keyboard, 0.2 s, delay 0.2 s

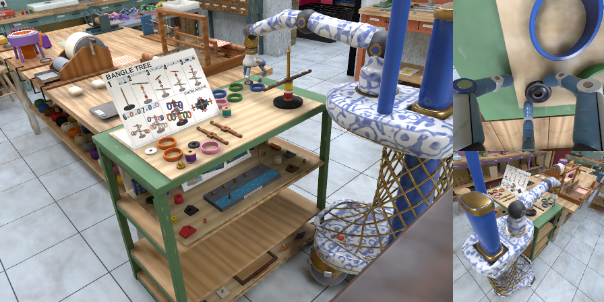R 82 696 1841, -1 100 -1, -100 -1 -9, 54, tips 0 -35 138, 30 17 137, -30 17 137. Base. Camera 1560, -4 51 86, 100 7 0

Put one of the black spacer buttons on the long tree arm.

> f2 x21 thumb 0 -6 5 index -1 0 0 middle 1 0 0
